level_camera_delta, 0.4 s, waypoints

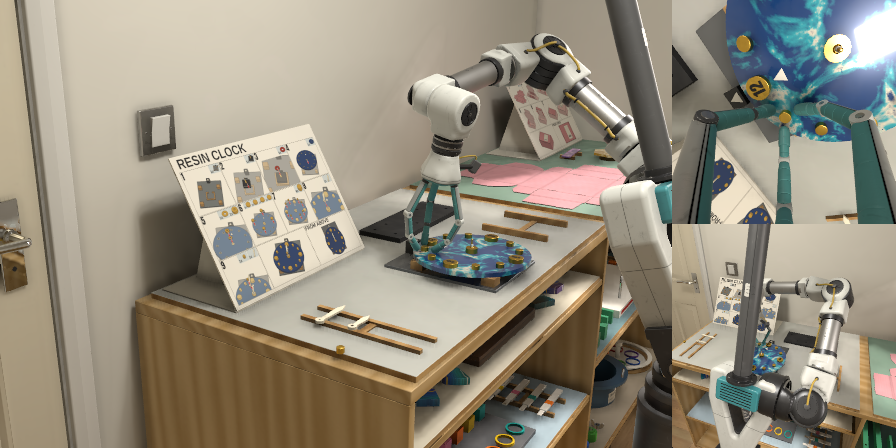R 183 528 1530, -15 98 10, -5 10 -99, 27, tips 0 -19 200, 18 10 199, -16 10 200. Base. Camera 1418, 0 30 95, 100 0 0

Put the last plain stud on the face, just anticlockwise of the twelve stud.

R499487489492500489501t500500500i500500501m500500500 B500500500
